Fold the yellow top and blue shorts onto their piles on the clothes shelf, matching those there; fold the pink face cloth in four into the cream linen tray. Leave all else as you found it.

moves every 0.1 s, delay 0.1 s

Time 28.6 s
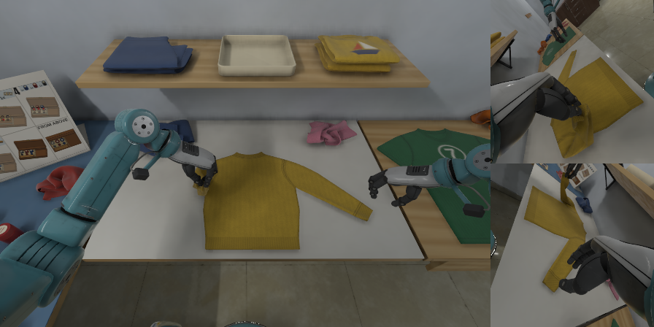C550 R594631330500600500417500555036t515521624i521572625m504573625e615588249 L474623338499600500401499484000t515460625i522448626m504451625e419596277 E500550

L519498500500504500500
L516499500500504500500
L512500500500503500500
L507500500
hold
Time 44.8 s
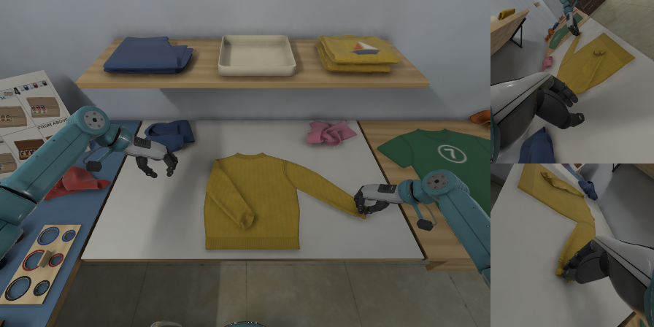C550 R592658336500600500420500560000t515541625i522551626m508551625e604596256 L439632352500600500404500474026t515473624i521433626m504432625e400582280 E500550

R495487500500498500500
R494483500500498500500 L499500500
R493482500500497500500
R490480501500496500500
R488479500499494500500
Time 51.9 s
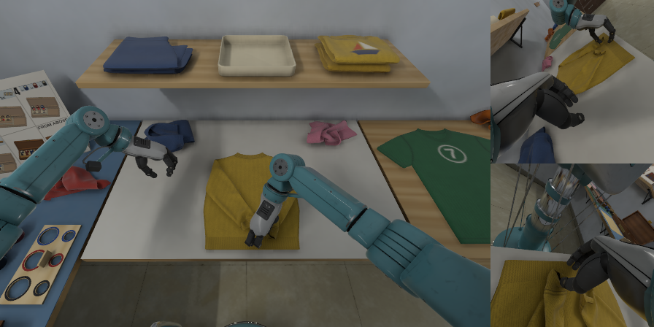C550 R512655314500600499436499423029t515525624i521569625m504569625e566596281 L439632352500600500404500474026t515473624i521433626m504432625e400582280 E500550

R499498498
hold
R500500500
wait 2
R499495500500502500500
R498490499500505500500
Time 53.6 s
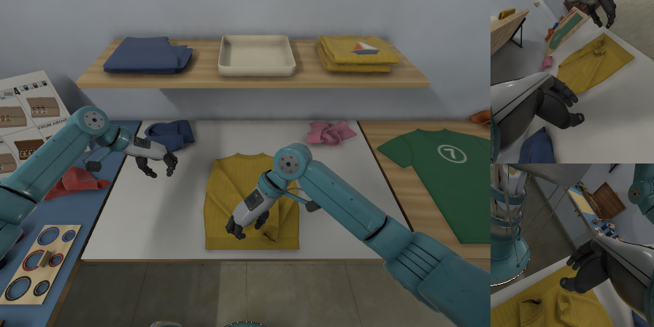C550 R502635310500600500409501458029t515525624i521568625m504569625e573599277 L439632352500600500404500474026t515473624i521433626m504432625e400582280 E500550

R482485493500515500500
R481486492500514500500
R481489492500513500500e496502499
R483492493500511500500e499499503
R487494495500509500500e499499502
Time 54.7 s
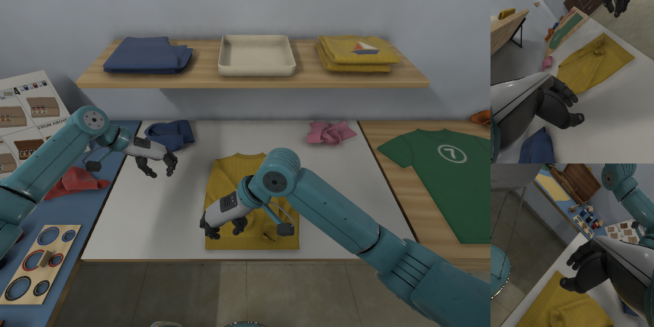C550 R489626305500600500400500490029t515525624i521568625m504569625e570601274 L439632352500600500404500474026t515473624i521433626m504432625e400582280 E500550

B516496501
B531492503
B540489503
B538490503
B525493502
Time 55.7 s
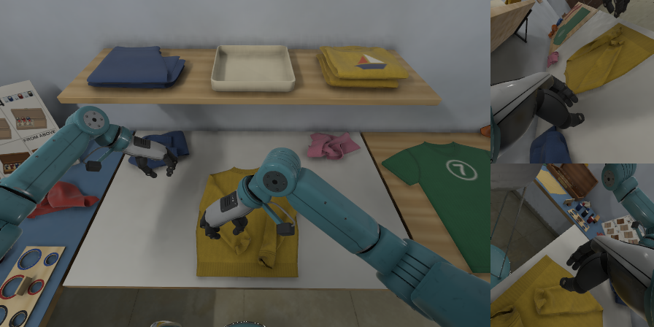C550 R489626305500600500400500490029t515525624i521568625m504569625e570601275 L439631352500600500404501474026t515473624i521433626m504432625e400582280 E500550

hold
hold
R500501500 L500501500
R500507500e503504504 L500507500e502510500
R500515500e506510507 L500515500e503521500
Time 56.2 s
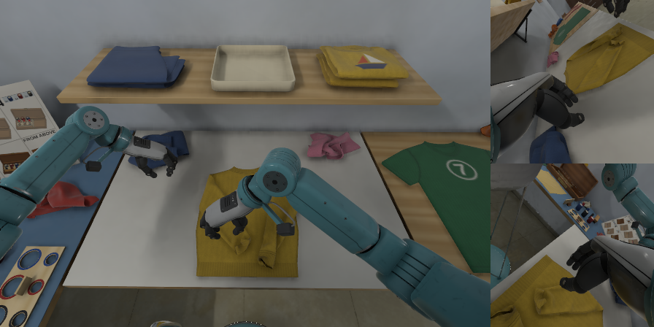C550 R489626305500600500400500490029t515525624i521568625m504569625e570601274 L439632352500600500404500474026t515473624i521433626m504432625e400582280 E500550

R500522500e507517508 L500523500e504528500
R500526500e506519506 L500527501500500500500e504529500
R500525500e505519506 L501526500e502528500
R500522500e504519506 L500522500e500526501
R500520500e504519507 L500520500e499525501
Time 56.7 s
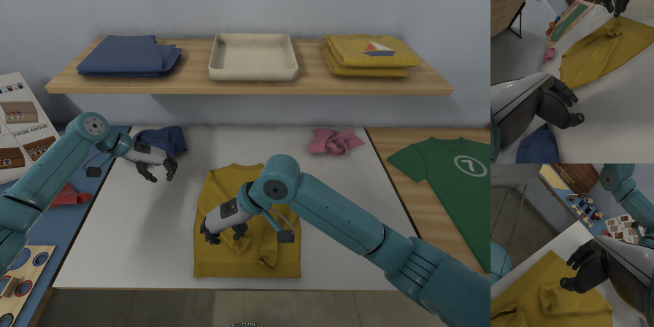C550 R489628302500600500400500490029t515525624i521568625m504569625e573599275 L439634349500600500403500474026t515473624i521433626m504432625e402586277 E500550

R500520500e504519507 L500520500e499525500
R500516500e504518509 L500516500e498524501
R500509500e504512509 Le497518501
hold
hold
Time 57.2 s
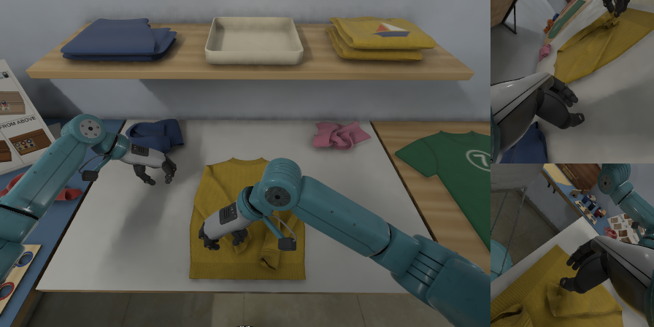C550 R489626298500600500400500490029t515525624i521568625m504569625e575598276 L439632346500600500403500474026t515473624i521433626m504432625e401587274 E500550

hold
hold
hold
R498500499t500503500i500498500m500498500 L502500501500501500500
R495500498500501500500t501505499i500497499m500499500 L506500502
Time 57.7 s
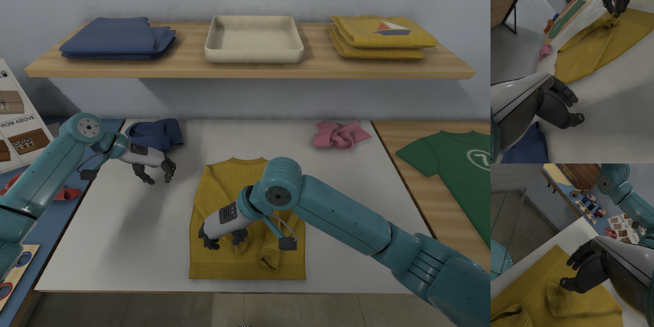C550 R489626298500600500400500490029t515525624i521568625m504569625e575598276 L439631346500600500404500474026t515473624i521433626m504432625e401587274 E500550

R492500498t500501500i500499500 L509500504500502500500
R489501498500502500500t500504499i500498500m500499500 L512500505500504500500
R487502497500503500500t501511497i500493498m500497499 L515499507500505500500
R486502496500503500500t500501500i500499500m501500500 L518500507500505500500
R486502495500503500500t500504500i500498500m500498500 L519499507500505500500
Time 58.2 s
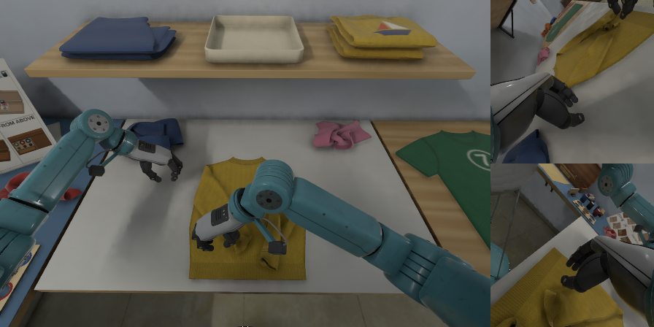C550 R485626298500600500400500493022t515529623i521565625m504567625e572598276 L443631347501600500402501478026t515473624i521433626m504432625e404587277 E500550

R485503495500503500500t499493502i500505501m500500501 L519500506500505500500
R485504495i500503501 L519500506500505500500
R486504496500502500500 L519500506500505500500
R487504497500503500500 L519499506500505501500
R486504496500503500500 L520500506500505501500
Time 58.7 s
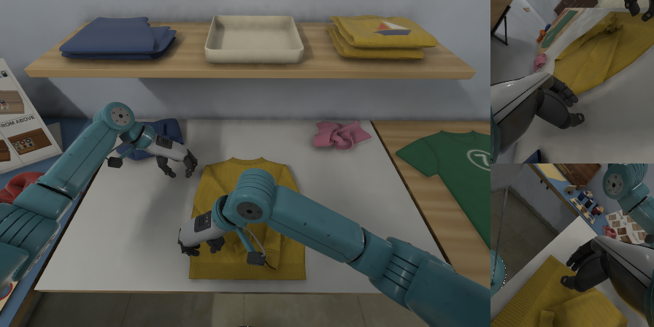C550 R477628295500600500400500497022t515529624i521566625m504566625e565600275 L453631351501600500401500487026t515473624i521433626m504432625e412585284 E500550

R486506495500503500500 L522501506501505500500
R486507495 L523502505501505500500
R488509496500502500500 L521502504500505500500
R491511497500502500500 L518503504500504500500
R496511498 L512506502500503500500
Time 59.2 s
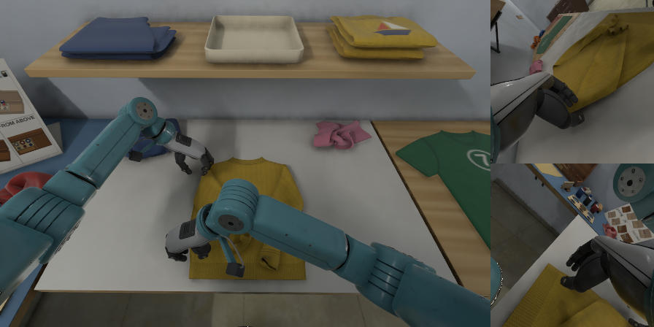C550 R470631293500600500400500502024t515527624i521566626m504566625e559601274 L465632354500600500400500497026t515473624i521433626m504432625e421583289 E500550

R499510500 L506507501500502500500
R500508500 L502508501
R500507500 L501508500
L500506500
hold
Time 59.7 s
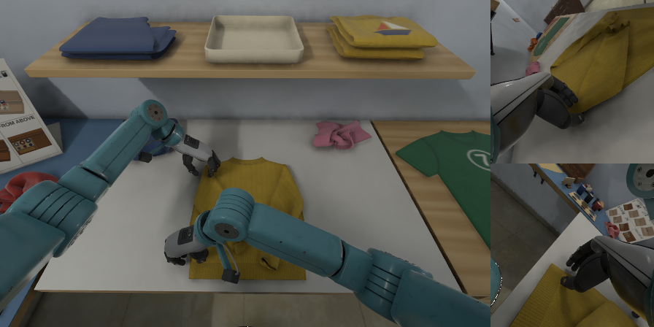C550 R469636292500600500400500503024t515527624i521566626m504566625e559602272 L468635355500600500400500501026t515473624i521433626m504432625e425582291 E500550

hold
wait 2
R500501500
R500503500 L500502500
R500505500 L500503500
R500505500 L500504500
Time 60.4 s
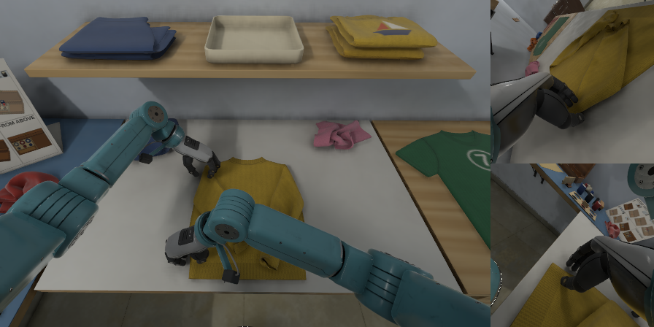C550 R469637292500600500400500503024t515527624i521566626m504566625e559603272 L468636355500600500400500500026t515473624i521433626m504432625e425582291 E500550

R500505500 L500504500
R500505500 L500503500
R500507500 L500503500
L500504500
R501506500 L500504500
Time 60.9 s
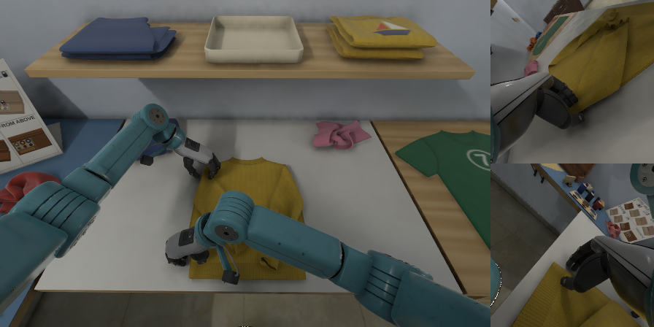C550 R468638293500600500400500503024t515527624i521566626m504566625e559603272 L468637355500600500400500500026t515473624i521433626m504432625e426582291 E500550

R501505500t501501501 L499504500
L499504500
Li500498500
R501505500 Lm499499501
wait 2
Rt502500500 Li501498501m500499501
R501505500t501506500i500495500m500495500 Lt500495500i500503500m500504500
R502505500 L500504500m500505500
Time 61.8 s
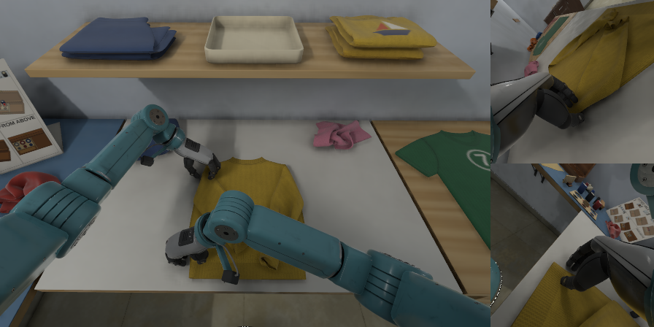C550 R468638293500600500400500503023t515528625i521566626m504566625e559603272 L469638355500600500400500501025t515473624i521434625m504434625e426582291 E500550

Rt500507500i500494500m500495500 L501504500i500504500m500505500
R502504500t500500499i500494500m500495500 L500503500t500496500m500504500
R502504500i500494500m500495500 L500503500t500496500i500503500m500504500
R502504500i500494500m500495500 L500504500t500496500i500503500m500504500
R503504500i500494500m500495500 L501504500t500496500m500504500
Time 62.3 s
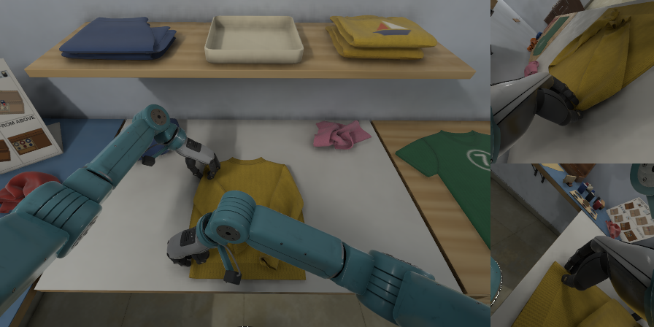C550 R469638293500600500400500503010t515532624i521556626m504557625e560603271 L470638355500600500400500501012t515466624i521439625m504440625e427582291 E500550

R503504500i500493499m500495500 Lt500496500i500503501m500504501
R503505500i500493499m500495500 L500503500t500496500m500504501
R503505500i500494499m500495500 L501504500t499495500i500503500m500505500
Rm500495500 Lt499495500i500505500m500506500
Rt502510498i499492497m500496498 Lt499495500m500506500
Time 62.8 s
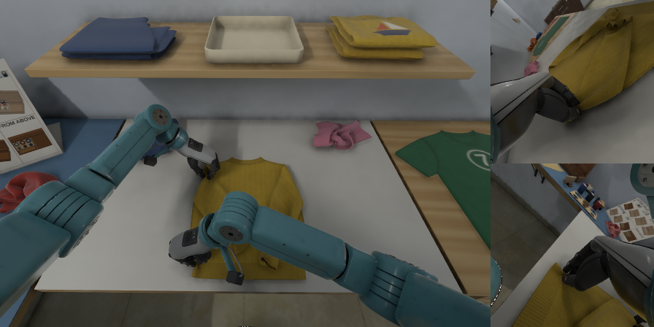C550 R470638293500600500400500503001t515533623i521548625m504550625e561603271 L471638355500600500400500501002t516462625i521444625m504446626e427582291 E500550

R502505500t503523491i498484492m501493495 Lt500493499i500505500m500506499
Rt505534484i496477487m501490493 L498504500t500497499i500506499m500501499
Li500506499
R501505501i497477487 Lt501482494i499510496m501506497
Rt506533485i496477487m500490495 Lt503468486i498517491m501511495
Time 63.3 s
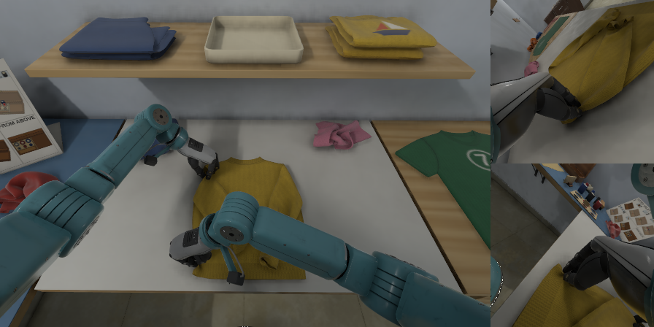C550 R470638292500600500400500503000t514536623i521546624m505546623e561603271 L471638355500600500400500501000t515463626i521448626m504449625e427582291 E500550

Rt506533484m500489494 Lt505458478i498524487m501514493
hold
Rt506533484m500488494
Li497524487
hold
Rt506533483
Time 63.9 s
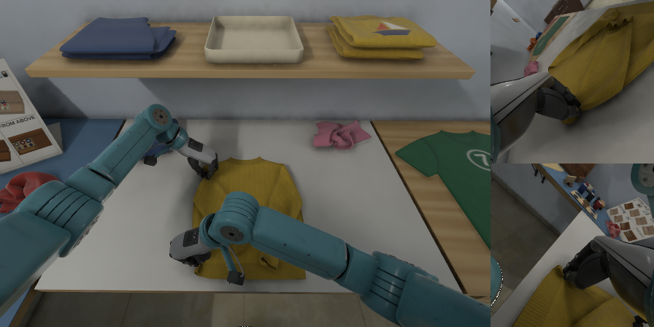C550 R470638293500600500400500503000t514538623i521543623m505546625e561603271 L470638355500600500400500501000t515461625i522448626m506451625e427582292 E500550

Rm501488493
R501503501 L500502500
R501501501500501501500 L500499500
R501498501t507533483 L500497500500499501500
R501494500t508530485i497482489 L501494500
R502490500500500501500 L503491499500499501500
R503489500500500502500 L504490500
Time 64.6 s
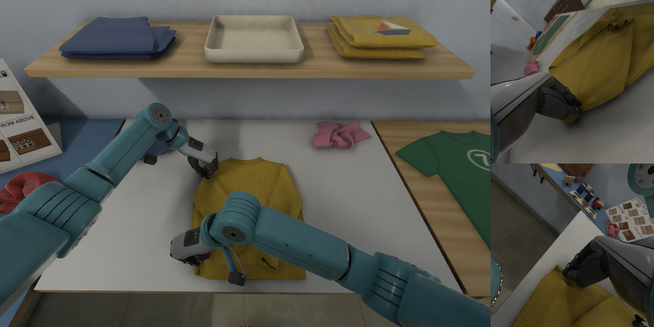C550 R471637292499600500400499504000t512544621i520541622m504545625e562603271 L471636355499600500400499500000t515461625i522448626m506451625e427582291 E500550

R505490500 L504490500500500502500
R506491500500500502500 L505491500500499503500
R506492500500500503500 L507492500500499503500
R508493500500500504500 L509494500499499504500
L506496500
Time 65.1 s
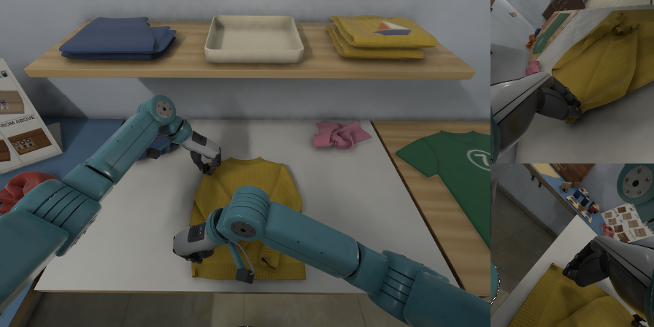C550 R473632292495600500400495504000t512544621i521541622m503546625e565603271 L473631355495600500400495498000t515461625i522448626m506451625e427582292 E500550

R502499500t506517492i499492495m501496495 L503499500500499501500
L500500500
Rt506518491i499490494m501494495
Rt508526486i499484490m502490494
Rt508525486
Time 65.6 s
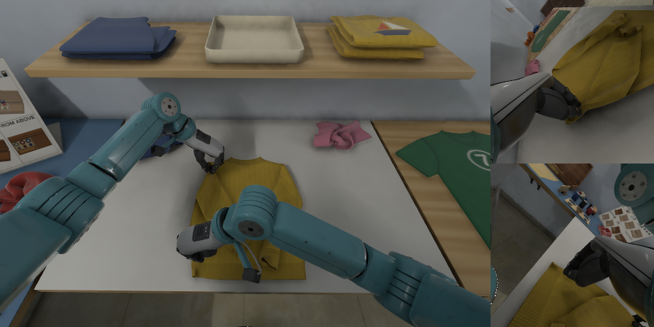C550 R475631292493600500400493504000t511546621i520544623m503549625e567603270 L475630355493600500400493497000t515461625i522448626m506451625e428581292 E500550

hold
hold
R499500500t507518490i499490494m503494495
R498500500500500499500t505501499i500507501m502505499
R497500499500500498500t504483503i501518503m501515501
R497501499500500498500t503478505i501520503m500511501
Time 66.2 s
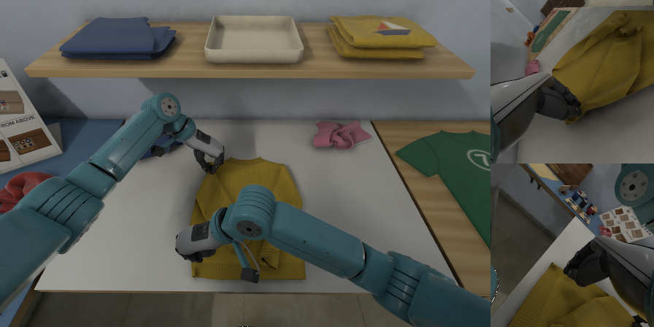C550 R474631292494600500400494504000t512547620i521547623m504553624e566603271 L475630355493600500400493497000t515461625i522448626m506451625e428581292 E500550

R497502499500500497500m500511500
R496502499500500497500i500510500m500507500
R497502499500500497500i500505500
R498503499t500499500
R499504500500500499500
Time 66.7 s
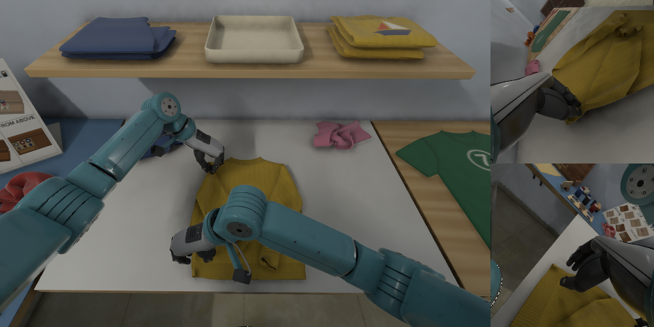C550 R473632292499600500400499504027t515526625i521567625m504567625e563602272 L475630355493600500400493497000t515461625i522448626m506451625e428581292 E500550

R500506500
R500507500
R500508500
R500507500
R500506500
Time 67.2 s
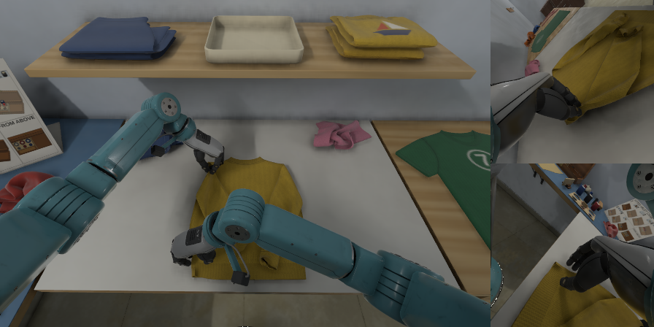C550 R473635292500600500400500504027t515526625i521568625m504567625e563603271 L475630355493600500400493497000t515461625i522448626m506451625e428581292 E500550

hold
hold
R500500500
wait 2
R500501500
R500503500
R500505500
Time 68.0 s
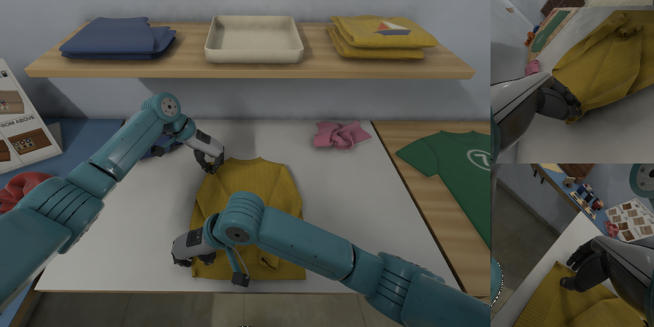C550 R472636292499600500400499504027t515526625i521568625m504567625e563603271 L475630355493600500400493497000t515461625i522448626m506451625e428581292 E500550

R500505500
R500505500
R500505500
R500506500
Rt501501499
hold
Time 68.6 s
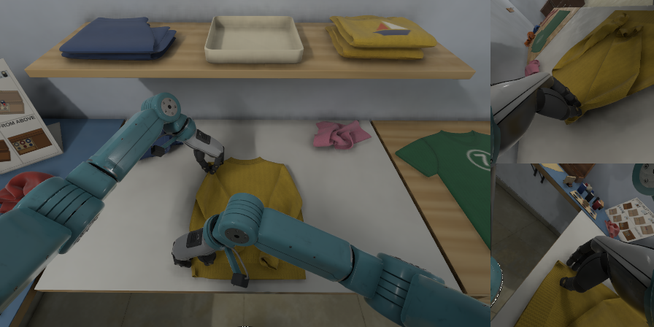C550 R472638292500600500400500504028t515525625i521568625m504567625e563603270 L475630355493600500400493497000t515461625i522448626m506451625e428581292 E500550

R501505500
hold
Ri500499500
Rt501504500i500496499m500499500
Rt501508499i499494499m501497500
hold
Rt500505499
Rt500501500m500499500
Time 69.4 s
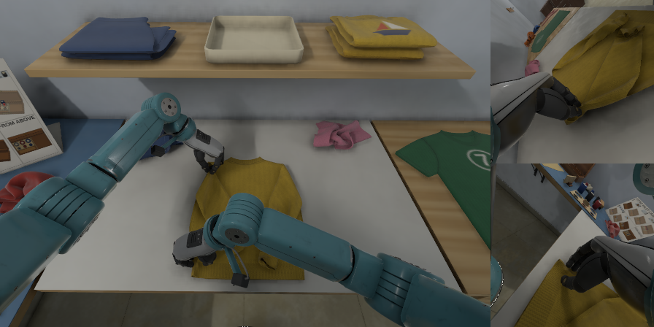C550 R472638292500600500400500504018t515530623i521562624m504565625e563603270 L475630355493600500400493497000t515461625i522448626m506451625e428581292 E500550

Rt500499501i500501500
Rt500498501
hold
Rt500503500i500497500m500498500
Rt501509498i500493499m500496499
R502505499t502514496i500490497m500495498
Rt502513496i500491497m500495498
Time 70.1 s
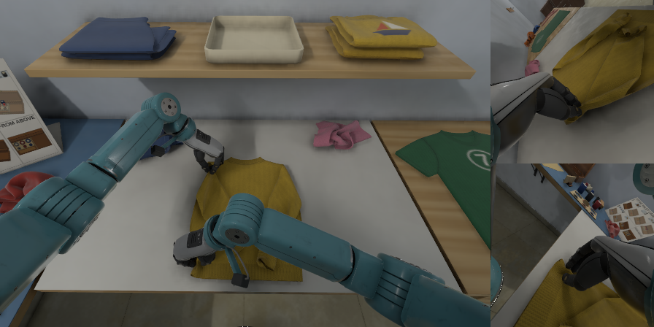C550 R472638292500600500400500504012t515534623i520560624m504562624e563603270 L475630355493600500400493497000t515461625i522448626m506451625e428581292 E500550

R502504499
Rm500497500
R502504500t501507498i500494498
Rm500497500
R503505499t501508498i500493498
Rm500497500
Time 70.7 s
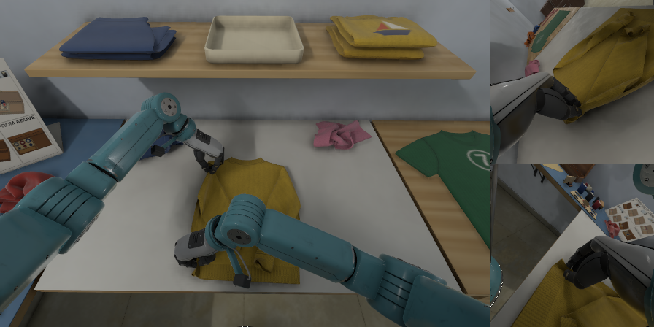C550 R473639292499600500400499504000t516541621i521556623m504557623e564604270 L475630355493600500400493497000t515461625i522448626m506451625e428581292 E500550

Rt501508497i499492497
R503506500t501509497i499491497m500496499
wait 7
R502503499
R503501499 L501499501
R502498500
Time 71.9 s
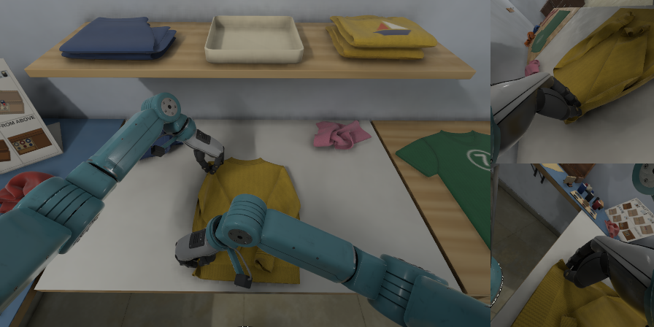C550 R473638292499600500400499504000t516541622i521556624m504556624e564604270 L475630355493600500400493497000t515461625i522448626m506451625e428581292 E500550

R502495500t501510496i499490497m500496499 L502498500500500501500
R501491500 L502498500
R502490500500500501500t501511496 L503498500
R502490500i500490496m500497499 L503498500500499501500
R503491500499499502500t501512496m500496499 L504498500
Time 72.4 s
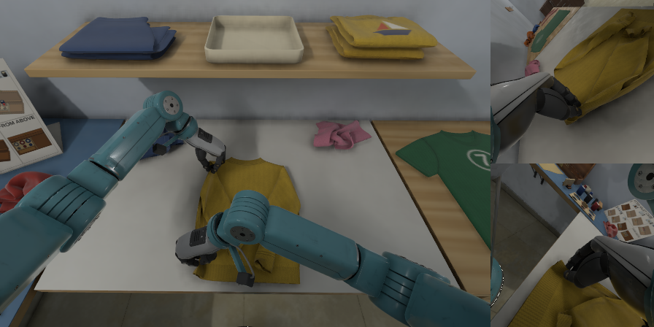C550 R474635292499600500400499504000t516541622i521555625m504554624e565603271 L476629355492600500400492497000t515461625i522448626m506451625e429581293 E500550

R504492500500499503500 L504498500500499502500
R505493500500500504500i499490496 L505498500500499503500
R506494500500500505500t501513495 L506498500500500503500
R507495500500500505500i499489496 L506498500500500503500
R508497499500500505500m501496498 L506499500500499503500
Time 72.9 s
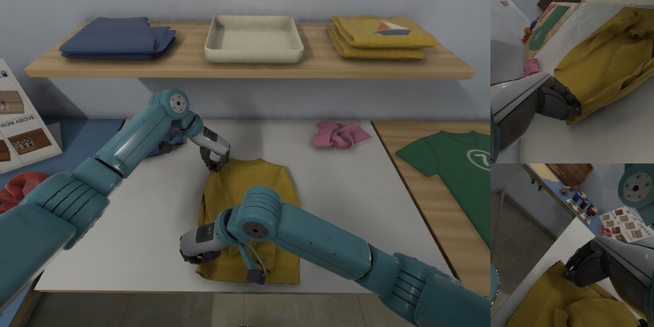C550 R476631292493600500400493503000t516541623i521555625m504554624e569603270 L478628355488599500401488496000t515461625i522448626m506451625e430580293 E500550

R508498499500500505500 L507499500500499503500
R508499500500500505500 L508499500500499503500
R508500500500500505500 L508500501500499504500
R509501500500500505500 L509501500500499504500
R509502500500500505500 L510502500500499505500
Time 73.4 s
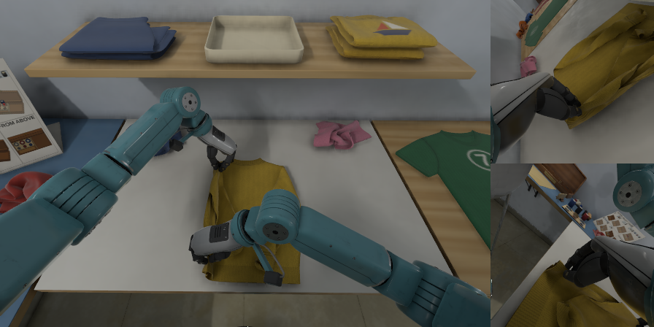C550 R480630291483599500402483503000t517541623i522554625m505554624e576604267 L482628355481598499402481495000t515461625i522448626m506451625e434578295 E500550

R509503500500500505500 L510502500500499505500
R508503500500500505500 L511502500499500505500
R508504500500500505500 L510503500499500505500
R508505500500500504500 L509504500500499505500
R507506500500500504500 L508506500500499504500
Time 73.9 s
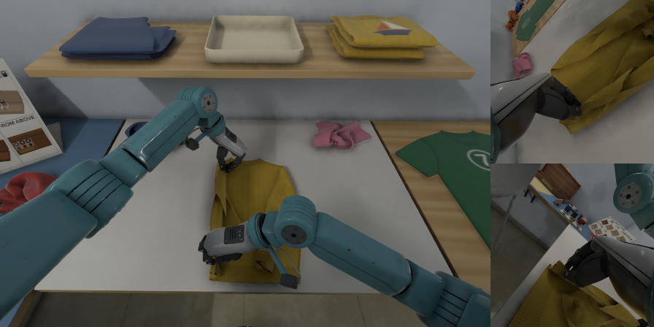C550 R485632291474597500403474503000t517541623i522554625m505554624e583604262 L487629355473596498404473494000t515461625i522448626m506451625e440576296 E500550

R506506500500500504500 L506507500500500504500
R505506500500501504500 L505507500500500503500
R504506500 L504507500500500503500
R503506500500500502500 L504506500
R502505500 L503504500500500502500
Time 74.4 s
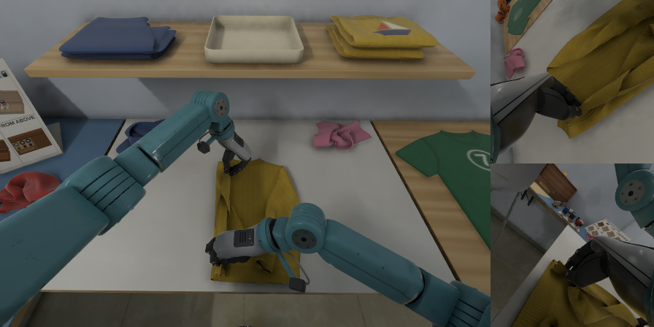C550 R487634292468595501405468504000t516541623i522554625m505554624e587604259 L489632355467594498406467494000t515461625i522448626m506451625e446574297 E500550

R501503500500500501500 L501502500500500501500
hold
hold
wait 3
R502500500t500511496i498491497m500497499 L502501500t504464481i497521488m499510493
R504499500t500502499i499498499m500502500 L504502500t502481491i498508495m499500497
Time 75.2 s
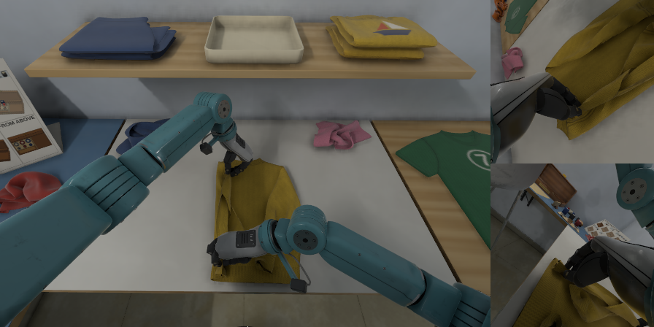C550 R487636292467594501406467504000t516541623i522554625m505554624e588604258 L490633355466594498406466494000t515461625i522448626m506451626e447574297 E500550

R506499500t499492501i499507500m500508501 L506502500t500502498i499493499m498489500e504495502
R506499499t499489502i500510501m500510501 L506501500t499511499i499489500m499486500e503493503
R506499500t499489502i500510501m500508501 L506500501t500513500i500489500m498487500e504494502
R506500500t500494501i500505500 L506501500m499494501e505496502
R507500500t500498500i500501500 L507500500t500503500i500498500m499499500e505496502
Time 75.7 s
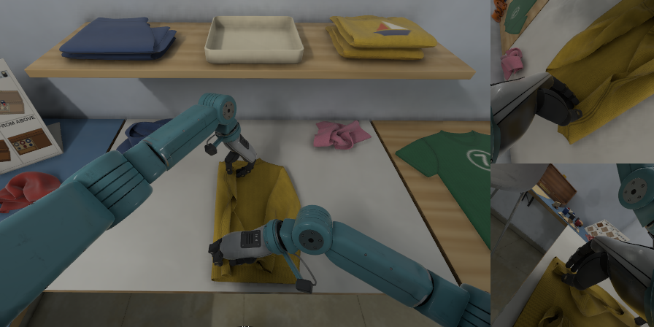C550 R490635291467594501406467504017t515531624i521563626m504563626e590603257 L493634355466594498406466494016t515468624i521437625m505437625e450572298 E500550

R506499500 L507500500e505495501
R506499500 L507500500e506495501
R507499500 L507500500i500501500e506495501
R507500500 L507500500e506495501
R506499500 L507500500e507495501
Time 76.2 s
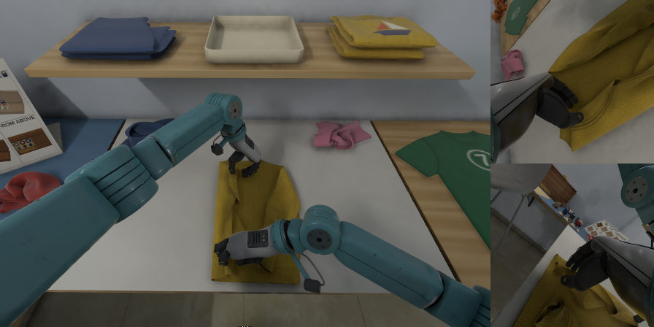C550 R493635291467594501406467504020t515529624i521565626m504565626e594602257 L496634355466594498406466494021t515471624i521435625m504436625e452569299 E500550

R506499500 L507499500e507495501
R506499501 L507499500e507495501
R506500500 L506500500
R504500500 L505500500
R503500500
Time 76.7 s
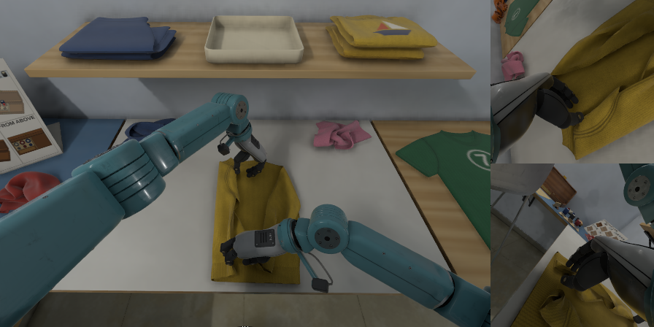C550 R496634291467594501406467504020t515529624i521565626m504565626e596601256 L499634355466594498406466494020t515471624i521436625m504436625e456567299 E500550

hold
L500500500
hold
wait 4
R500495500501500499500t500497500i500503500m500503500 L500496498500500498500t500502500i500498500m500498500
R501490500501500497500 L500491495500500496500e475505503
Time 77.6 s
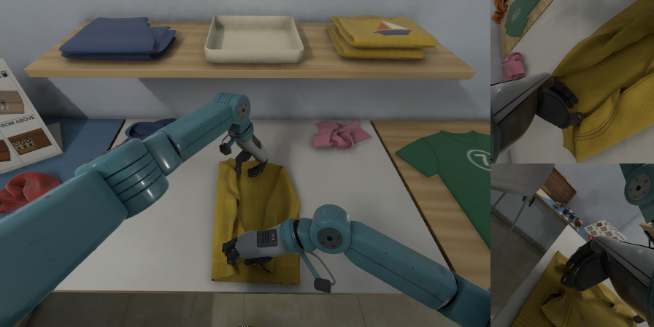C550 R498634291467594501406467504020t515529624i521565626m504565626e597600256 L500634355466594498406466494020t515471624i521436625m504436625e457566299 E500550

R502486500500500496500t500497500 L499488492500500494500e467505504
R503485500500500495500 L500487490500500493500e468506500
R506485500500500495500 L501487488500500492500e470508498
R509486500500500494500 L501488486500500492500
R516488500500500494500 L501491485500500493500
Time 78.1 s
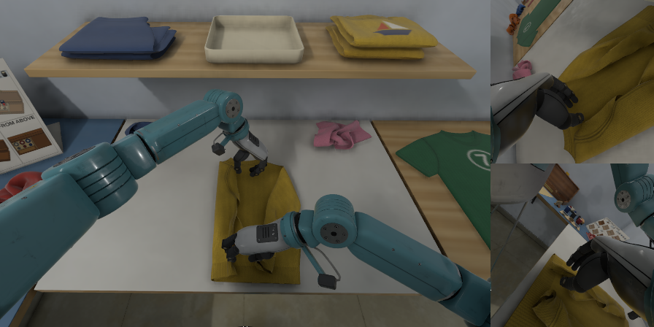C550 R499628291473596502404473504027t515526624i521567626m504568626e597599259 L501628351474597498404474494024t515473624i521434625m504434625e443569299 E500550

R524489500500501495500 L501492485500500494500
R536490499499501494500 L502493484500500495500
R545491499499501494500 L503493482500500495500
R551491499499501494500 L503494482500500495500
R554492499499501493500 L503495482500500494500
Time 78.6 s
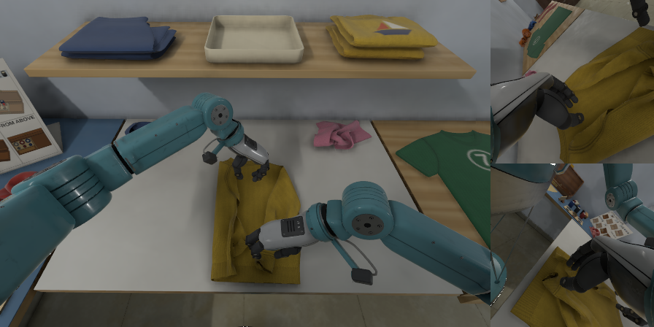C550 R515622291484599501401484505027t515526624i521567626m504568626e608591258 L502623342486599499401486493024t515473624i521434625m504434625e431574297 E500550

R554494499499501493500 L503496482500500494500
R551495500500501493500 L503497481500500495500
R544497500500502494500 L504498480500500495500
R536498501499502494500 L504499478500500495500
R526500506499501496500 L505499474500501496500
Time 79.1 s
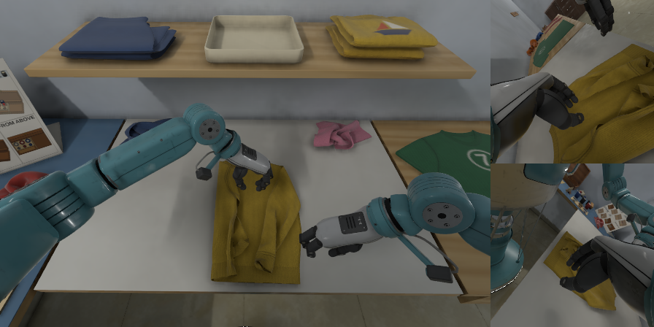C550 R542619291496600502400496508027t515526624i521567626m504568626e625572249 L504621332496600500400496493024t515473624i521434625m504434625e424579293 E500550

R520501514 L507500470
R517503527500500499500 L509501466
R516505539500501499500 L510502463500501500500
R513506548 L511502461500502500500
R511506553 L512502461
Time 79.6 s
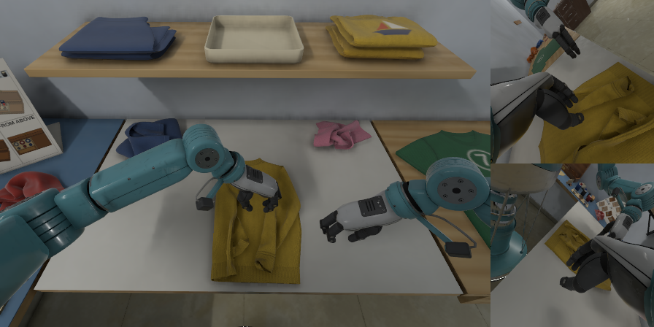C550 R553620301500600501400500509027t515526624i521567626m504568626e626570250 L508621316500600501400500494024t515473624i521434625m504434625e420584288 E500550

R509507554 L513502464499501500500e504506495
R506507551 L514502469499501500500
R501507545 L514502476
R496508539 L513504480500501500500
R488508535 L514506484
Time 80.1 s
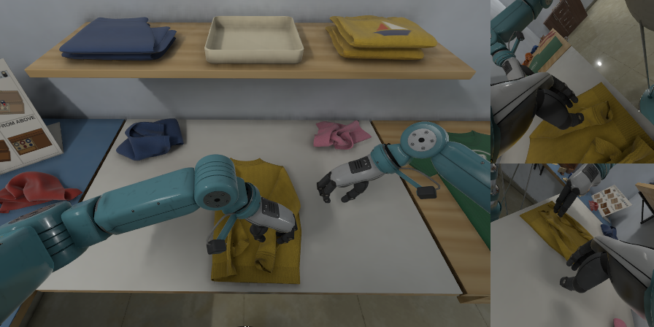C550 R557624328499600500400499509027t515526624i521567626m504568626e615577266 L515623299499600500400499496024t515473624i521434625m504434625e422588285 E500550

R481507533 L515508486
R475507529501499499500 L514509489
R472507526 L513509490
R471507522501499500500 L512509492
R471506519 L511509495
